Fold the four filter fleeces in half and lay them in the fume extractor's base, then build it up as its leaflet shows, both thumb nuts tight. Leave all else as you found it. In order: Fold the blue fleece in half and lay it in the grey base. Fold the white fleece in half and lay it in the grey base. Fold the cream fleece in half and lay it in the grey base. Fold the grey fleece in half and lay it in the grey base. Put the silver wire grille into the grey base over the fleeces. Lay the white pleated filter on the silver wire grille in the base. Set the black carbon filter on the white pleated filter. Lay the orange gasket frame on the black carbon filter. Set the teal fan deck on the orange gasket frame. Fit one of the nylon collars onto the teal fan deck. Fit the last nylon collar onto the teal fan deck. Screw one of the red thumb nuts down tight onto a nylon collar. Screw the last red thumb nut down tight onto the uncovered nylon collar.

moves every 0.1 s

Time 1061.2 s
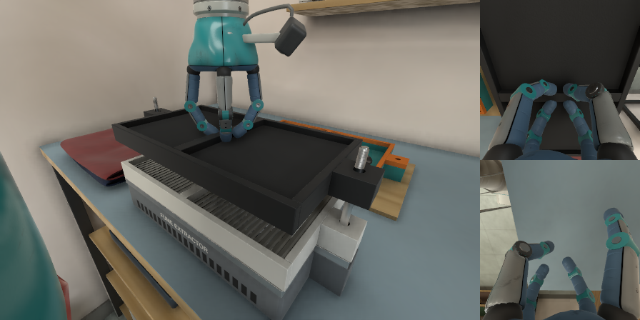C527 R579507260500600500599500510020t500480623i575500622m500514624r468500623e615467199 L496525321501600500508500400017t500515622i515500622m500484622r484500622e430459347 E547527

L499503499i476494484r523494485
L499503499i476494484r523494485
L500504500i476494484r523494485
L500504500i476494484r523494485
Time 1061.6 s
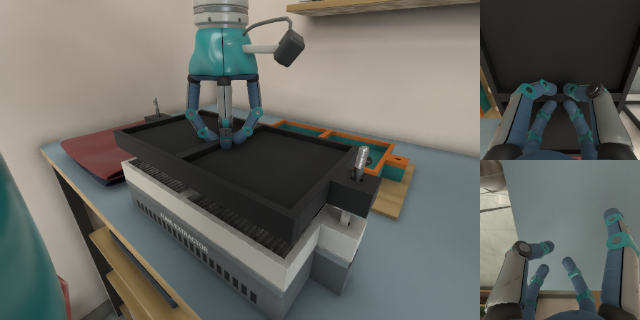C527 R579507260500600500599500510020t500480623i575500622m500514624r468500623e615467199 L496528321501600500508500400017t500515622i515500622m500484622r484500622e430460348 E547527

L499503499i476494484r523494485
L499503499i476494484r523494485
L499504499i476494484r523494485
L499504499i476494484r523493485
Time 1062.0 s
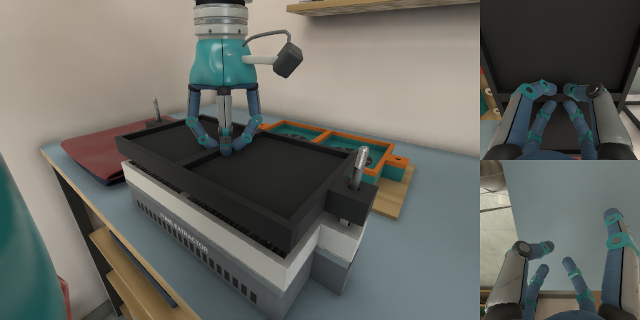C527 R579507260500600500599500510020t500480623i575500622m500514624r468500623e615467199 L496530321501600500508500400017t500515622i515500622m500484622r484500622e431461348 E547527

L500503499i476494484r523493485
L500503499i476493484r523493485
L500503499i476493484r523493485
L499503500i476493484r523493485
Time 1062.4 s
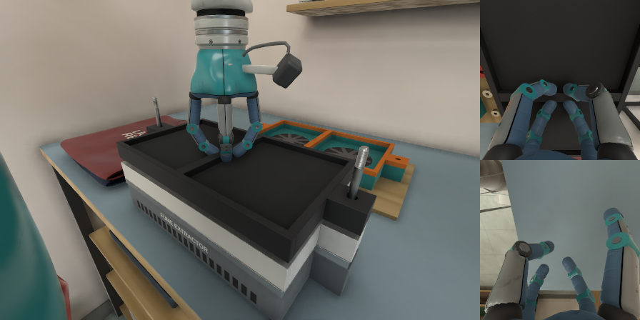C527 R579507260500600500599500510020t500480623i575500622m500514624r468500623e615467199 L496533321501600500508500400017t500515622i515500622m500484622r484500622e431462348 E547527

L499504500t500487493i476493484m501521488r523493486
L499504499i476493484r523493486
L499503499i476493484m501522487r523493485e503499500
L499498499i476493484m501520489r523493486e499500500
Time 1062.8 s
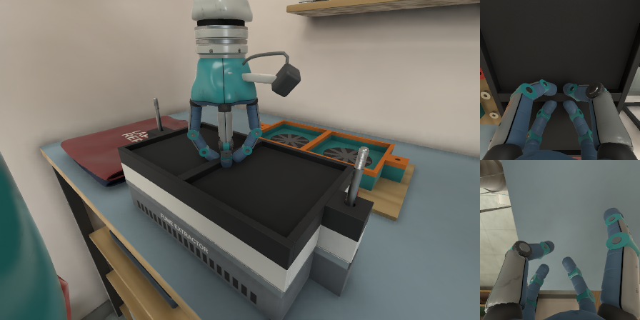C527 R579507260500600500599500510020t500480623i575500622m500514624r468500623e615467199 L496534321501600500508500400017t500515622i515500622m500484622r484500622e432463348 E547527

Li476493484r523493485
Li476493484m501521488r523493486
L500498500i476493484m501522487r523493485
Li476493484r523493485
Li476493484m501521488r523493485
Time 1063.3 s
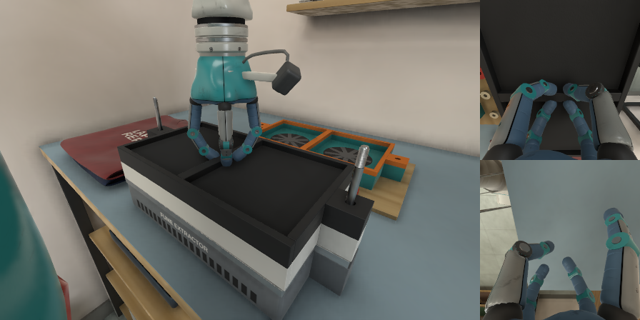C527 R579506260500600500599500510020t500480623i575500622m500514624r468500623e615467199 L496534321501600500508500400017t500515622i515500622m500484622r484500622e431463348 E547527

Li476495485m501520489r523495486
Lt500494497i488497494m500510496r511497495
Lt500501500i500500501m500500501r500500501
Lt500502500i502500500m500498500r498500500
Lt500503500i503500500m500497500r497500500
Lt500503500i503500499m500496499r497500499
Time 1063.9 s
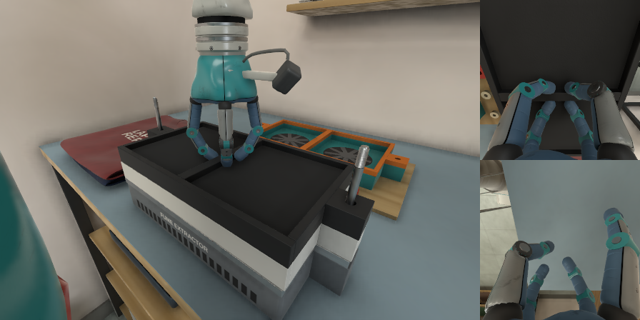C527 R579506260500600500599500510020t500480623i575500622m500514624r468500623e615467199 L496534321501600500508500400023t500518623i518500623m500481623r482500622e431463348 E547527

Lt500509500i510500500m500491500r491500500
L499499499t500510500i512500500m500489500r489500500
Li509500501m500493501r492500501
hold
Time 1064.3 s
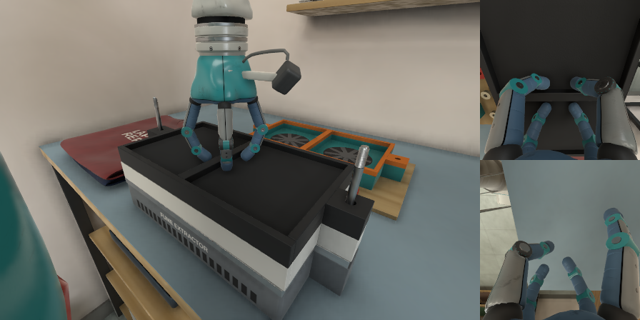C527 R579506260500600500599500510020t500480623i575500622m500514624r468500623e615467199 L496534321501600500508500400042t500528623i528500623m500473623r473500623e431463348 E547527

Lt500501501m500498501
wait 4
L499497500m500498501r499500501
L499494500
L501490500m500499500
